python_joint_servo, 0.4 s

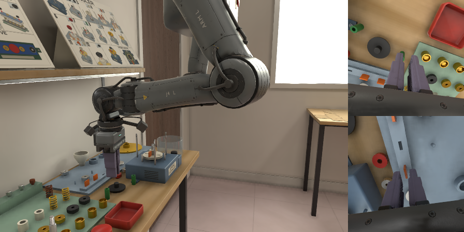R joints 2 -7 -49 80 45 -86 95, 331 43 49, -1 0 -100, 100 -1 -1, 15. L joints -36 9 -14 124 18 -86 8, 214 213 91, 1 0 -100, -17 99 0, 13. Torso joints 579. Base. Camera -174 819 383, 31 -93 -19, -95 -31 -1
right.servo_j([0.043, -0.130, -0.862, 1.392, 0.789, -1.503, 1.661])
right.gripper.move(0.015)
left.servo_j([-0.633, 0.154, -0.239, 2.159, 0.307, -1.500, 0.148])
left.gripper.move(0.013)
torso.move(0.579)
base.move(0.000, 0.000, 0.000)

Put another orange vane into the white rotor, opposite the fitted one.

right.servo_j([0.020, -0.155, -0.817, 1.354, 0.756, -1.442, 1.644])
right.gripper.move(0.000)
left.servo_j([-0.633, 0.153, -0.238, 2.159, 0.307, -1.500, 0.148])
